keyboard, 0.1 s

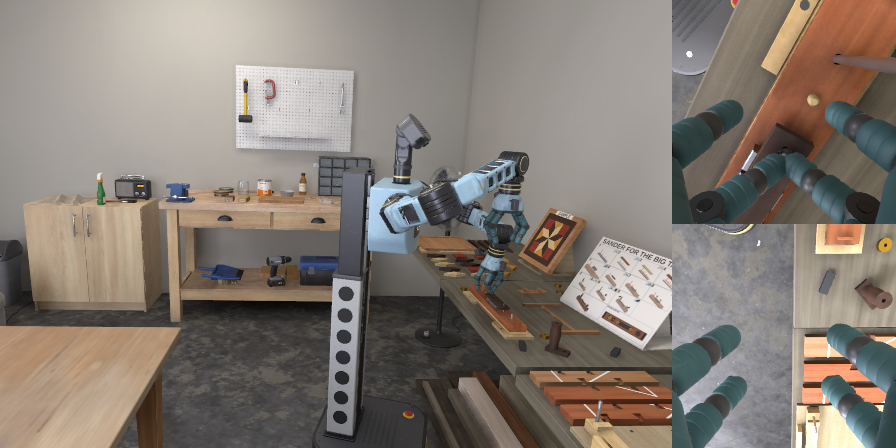R 510 312 1336, 0 100 0, 100 0 7, 50, tips 19 -33 131, 19 33 131, -19 33 131, -19 -33 131. L 594 581 1662, -8 99 12, 84 0 55, 48, tips 19 32 131, 19 -32 131, -19 -5 129, -19 7 129. Base. Camera 660, 1 21 98, 100 -4 0

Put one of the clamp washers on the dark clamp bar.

R> x1 L> r4
